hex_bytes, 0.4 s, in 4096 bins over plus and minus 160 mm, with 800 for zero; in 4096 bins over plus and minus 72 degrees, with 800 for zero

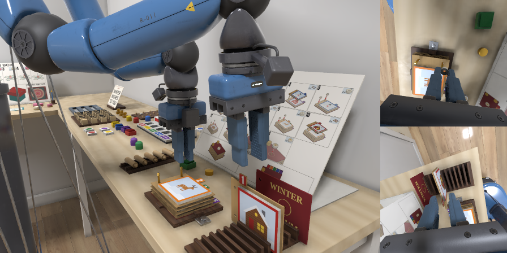R 87 150 396, 9 99 5, -91 10 -40, 24. L -19 228 594, 0 100 1, 87 0 49, 14. Base. Camera 317, 0 26 97, 100 2 0

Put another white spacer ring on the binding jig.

800800800800800800BF97977DC82E8018007DFDE8800800800
